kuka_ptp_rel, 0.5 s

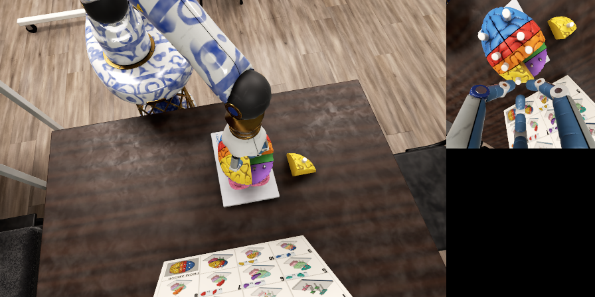R joints -12 34 20 94 -13 54 18, 502 226 985, 1 1 -100, 95 32 1, 23, tips 0 -19 146, 17 10 146, -17 10 146. Torso joints 573. Base. Camera 709 138 1566, -38 8 -92, 27 96 -3

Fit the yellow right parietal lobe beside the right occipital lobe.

PTP_REL {A1 -8.32, A2 9.48, A3 2.84, A4 -13.13, A5 -4.55, A6 5.07, A7 -6.87}
GRIP(23.1)
